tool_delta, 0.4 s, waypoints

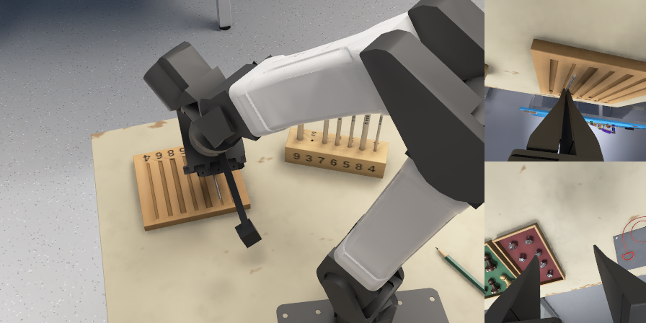R 686 513 621, 2 100 4, -100 3 -7, 75. L -65 617 535, -15 77 62, -97 -1 -23, 2. Camera 648, -3 75 67, 100 4 0

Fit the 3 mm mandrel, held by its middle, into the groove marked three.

L504499504500500500498
